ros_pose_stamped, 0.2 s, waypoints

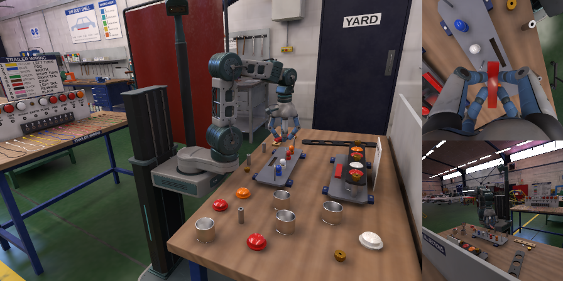R 395 243 139, 1 1 -100, -31 95 0, 29, tips 0 -24 156, 25 0 157, 0 24 157, -25 0 156. Base. Camera 642 -802 524, -48 80 -35, 87 49 -7
pose: {position: {x: 0.3953, y: 0.2427, z: 0.1391}, orientation: {x: -0.154, y: 0.988, z: 0.003, w: 0.006}}
gripper: {position: 0.0289}
thumb: {thumb_x: 0.0000, thumb_y: -0.0237, thumb_z: 0.1562}
index: {index_x: 0.0254, index_y: 0.0000, index_z: 0.1566}
middle: {middle_x: 0.0000, middle_y: 0.0243, middle_z: 0.1569}
ring: {ring_x: -0.0247, ring_y: 0.0000, ring_z: 0.1563}
base: {forward: 0.0000, left: 0.0000, turn_left: 0.000}

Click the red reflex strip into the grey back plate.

pose: {position: {x: 0.3686, y: 0.2143, z: 0.1246}, orientation: {x: -0.233, y: 0.972, z: -0.001, w: 0.001}}
gripper: {position: 0.0141}
thumb: {thumb_x: 0.0000, thumb_y: -0.0059, thumb_z: 0.1475}
index: {index_x: -0.0022, index_y: 0.0000, index_z: 0.1417}
middle: {middle_x: 0.0000, middle_y: -0.0036, middle_z: 0.1409}
ring: {ring_x: 0.0009, ring_y: 0.0000, ring_z: 0.1417}
